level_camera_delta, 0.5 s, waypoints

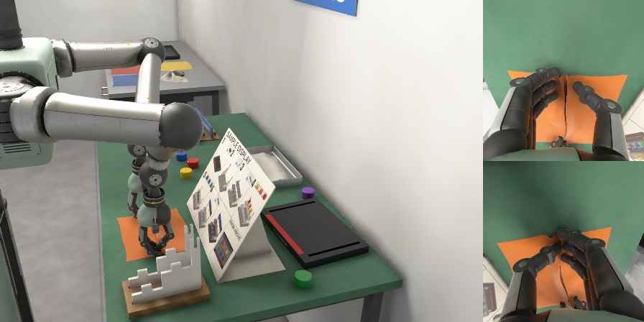R -242 779 1068, -6 100 -2, -96 -6 -28, 0, tips 0 -12 143, 23 0 146, 0 5 147, -23 0 145. L -305 779 1259, -1 100 -1, 96 1 29, 24, tips 0 24 144, 23 -15 147, 0 -18 147, -23 -14 147. Base. Camera 1617, 0 43 90, 100 -1 0

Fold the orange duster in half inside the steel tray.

R501502500501500498501t500503499i500501500m500494498r500501500 L506502502499500501476t500475492i500513495m500515495r500512495 B500500500
